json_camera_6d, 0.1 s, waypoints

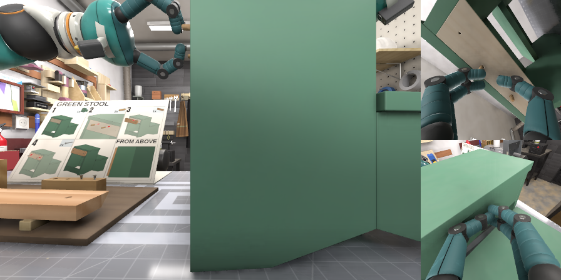R 169 -162 325, -68 47 56, 64 0 77, 0, tips 0 -1 142, 12 3 146, -12 1 146. L -39 -164 281, 100 -1 6, -3 70 71, 16, tips 0 17 129, 12 -16 127, -12 -16 130. Base. Head 25 0. Camera 1082, 0 -100 0
{"right": {"position": [0.169, -0.162, 0.325], "rotation": [-0.362, -0.882, 0.301, 0.637, 0.002, 0.771], "gripper": 0.000, "thumb": [0.000, -0.001, 0.142], "index": [0.012, 0.003, 0.146], "middle": [-0.012, 0.001, 0.146]}, "left": {"position": [-0.039, -0.164, 0.281], "rotation": [0.053, 0.709, -0.703, -0.032, 0.705, 0.709], "gripper": 0.016, "thumb": [0.000, 0.017, 0.129], "index": [0.012, -0.016, 0.127], "middle": [-0.012, -0.016, 0.130]}, "base": [0.000, 0.000, 0.000], "head": [0.438, 0.000]}

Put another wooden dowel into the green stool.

{"right": {"position": [0.156, -0.162, 0.325], "rotation": [-0.364, -0.879, 0.309, 0.639, 0.006, 0.769], "gripper": 0.000, "thumb": [0.000, -0.005, 0.143], "index": [0.012, -0.001, 0.145], "middle": [-0.012, -0.001, 0.145]}, "left": {"position": [-0.025, -0.163, 0.283], "rotation": [0.056, 0.709, -0.703, -0.038, 0.705, 0.708], "gripper": 0.018, "thumb": [0.000, 0.018, 0.130], "index": [0.012, -0.017, 0.133], "middle": [-0.012, -0.016, 0.131]}, "base": [0.000, 0.000, 0.000], "head": [0.436, 0.001]}
